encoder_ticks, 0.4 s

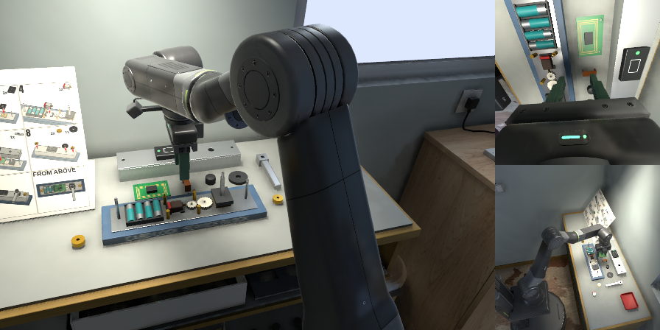R joints -21 40 61 0 78 -69, 629 146 92, 1 0 -100, 100 0 1, 48. Torso joints 333. Base. Camera -51 255 587, 76 -29 -58, -31 -95 7
1811,2502,2746,2046,2940,1263,48,333,0,0,2048

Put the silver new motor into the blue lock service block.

1755,2431,2866,2046,2893,1319,48,333,0,0,2048
